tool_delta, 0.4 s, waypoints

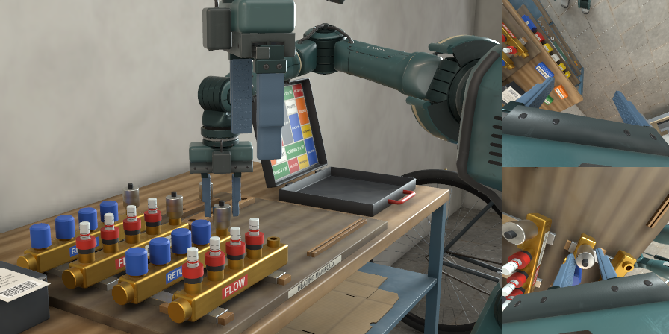R -54 365 1182, 0 100 0, 100 0 7, 39. L 3 118 626, 0 100 0, 20 0 -98, 110. Base. Camera 480, 0 24 97, 100 0 0

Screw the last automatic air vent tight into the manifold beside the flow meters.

R547496490500500462509 L500500500 B500500500
